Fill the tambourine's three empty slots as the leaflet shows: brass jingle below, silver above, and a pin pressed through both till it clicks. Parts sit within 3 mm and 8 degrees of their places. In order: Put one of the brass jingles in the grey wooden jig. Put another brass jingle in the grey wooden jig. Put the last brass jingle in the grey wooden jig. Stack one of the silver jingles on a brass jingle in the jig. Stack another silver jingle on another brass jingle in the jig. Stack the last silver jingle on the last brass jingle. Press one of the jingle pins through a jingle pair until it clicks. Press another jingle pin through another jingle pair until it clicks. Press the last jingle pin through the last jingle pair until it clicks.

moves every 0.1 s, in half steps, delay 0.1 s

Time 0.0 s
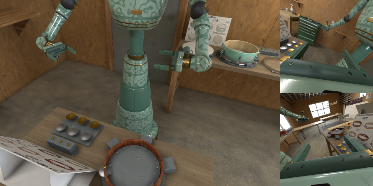C539 R400619473577508437437500423110e394563543 L526606450404508528527484595110e579557491

hold
B501501500
B504505500
B508510500
B512515500
B516520500
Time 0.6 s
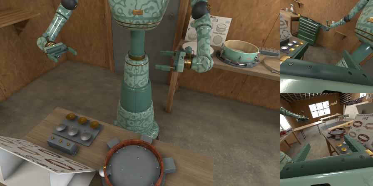C539 R403619470577508437437500423110e398563540 L529606447404508528527484595110e583557488

B519525500
B522529500
B525533499
B528536499
B530538500
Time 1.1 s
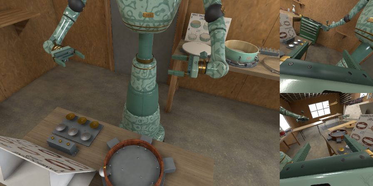C539 R419619457577508437437500423110e414563528 L545606435404508528527484595110e599557476

L502500499 B532540500
B532541500
B533542500
B533542500
B532542499
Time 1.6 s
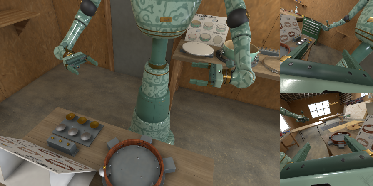C539 R442619440577508437437500423110e436563510 L567606417404508528527484595110e621557458

B531540499
B530538500
B528535500
B525532500
B522528500
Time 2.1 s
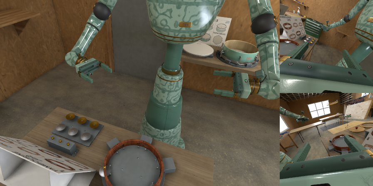C539 R461619424577508437436500423110e455563494 L587607401404508528527484595110e641557442

B519524500
B515520500
B511515500
B508510500
hold
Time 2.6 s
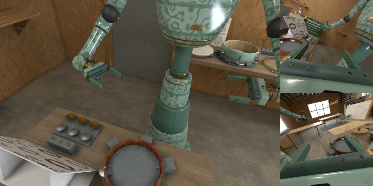C539 R471619416577508437436500423110e465563487 L597607393404507528527484595110e650557435

hold
hold
hold
hold
hold
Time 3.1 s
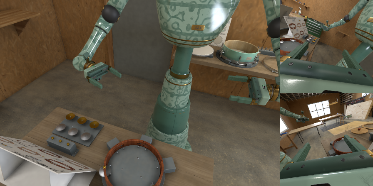C539 R471619416577508437436500423110e465563487 L597606394404508528527484595110e650557434

hold
L498502501
Re499504508 L498504501e502504499
L500508500e504510499
R500498500 L503512500e503512500
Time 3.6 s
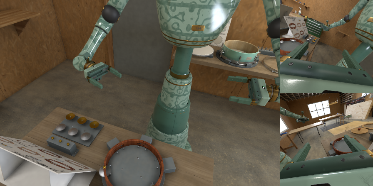C539 R471619416577508437436500423110e465564488 L597608393404508528527484595110e651558434

R500496500e498512520 L501514502e502514499
Re497514522 L500518500e503518500
Re496518524 L500520500e502522499
Re497518525 L500524500e502524499
Re497520525 L500526500e502526499
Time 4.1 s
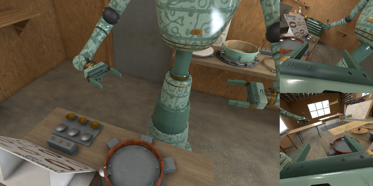C539 R471619416577508437436500423110e464568494 L597613393404508528527484595110e651563434

Re497522525 L500530500e503530500
Re495524526 L500532500e503532500
R500498503e495526526 L500534500e503534500
Re495526526 L500536500e503536500
Re496528524 L500538500e503538500
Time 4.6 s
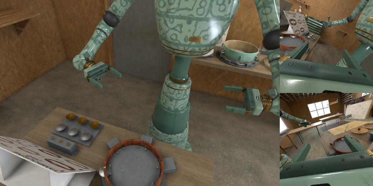C539 R471619416577508437436500423110e463575501 L597622393404508528527484595110e651572434

Re496530524 L501540502e503540500
Re496530524 L500542500e502542499
Re494530522 L500544500e502542499
Re496530521 L500544500e499542498
Re496530518 L502544499e498542497
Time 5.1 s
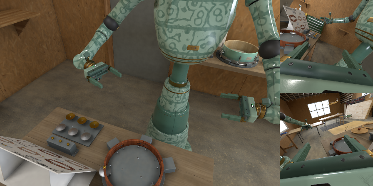C539 R471619416577508437436500423110e462583507 L597634394404508528527484595110e651583433

Re496530518 L500546500e498542497
Re495530516 L500546500e498542497
R500498503e495530516 L500546500e498542497
Re497530515 L500546500e498544497
Re495530514 L501544502e502544499
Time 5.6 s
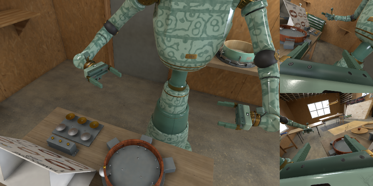C539 R471619416577508437436500423110e460591512 L597646393404508528527484595110e651595432

Re496530511 L501542502e506544501
Re496530511 L500542500e507544502
Re495530509 L500542500e507544502
Re496530508 L500542500e507544502
Re496530508 L500542500e508544501
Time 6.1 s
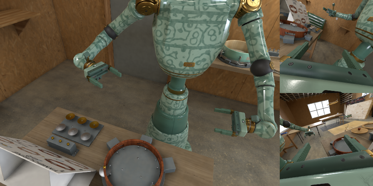C539 R471619416577508437436500423110e459599515 L597658393404508528527484595110e652607433

Re496530508 L500540500e511544501
Re498532507 L500538500e514544505
R500500500e498532507 L501536502e516544505
Re497530505 L501534502e518544506
Re497528505 L500530500e516540505
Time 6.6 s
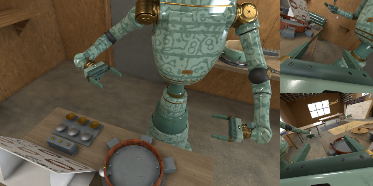C539 R471619416577508437436500423110e458607517 L597668394404508528527484595110e656619434

R501500502e498524504 L500528500e511534501
Re500520503 L502526499e506528501
Re498518501 L500522500e503524500
Re498516501 L498520501e506522501
L501518502e504518499
